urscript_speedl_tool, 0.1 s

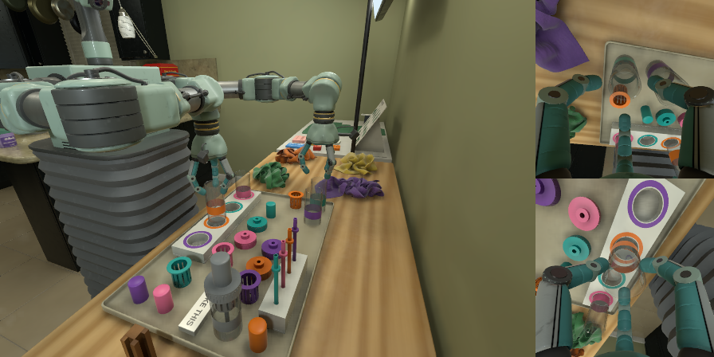R -153 284 615, 0 100 0, -90 0 44, 45, tips 0 -31 146, 26 15 146, -26 15 146. L 160 283 726, 0 100 0, 31 0 -95, 66, tips 0 41 147, 36 -20 147, -35 -20 147. Base. Camera 431, -1 39 92, 100 2 0

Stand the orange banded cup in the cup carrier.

speedl(in_tool([0.000, 0.000, 0.000, 0.00, 0.00, 0.00]), a=5) # right
rq_move(201) # right
set_thumb([0.000, 0.000, 0.000]) # right
set_index([0.000, 0.000, 0.000]) # right
set_middle([0.000, 0.000, 0.000]) # right
speedl(in_tool([0.000, 0.000, 0.000, 0.00, 0.00, 0.00]), a=5) # left
rq_move(136) # left
set_thumb([0.000, 0.000, 0.000]) # left
set_index([0.000, 0.000, 0.000]) # left
set_middle([0.000, 0.000, 0.000]) # left
set_base([0.000, 0.000, 0.00])
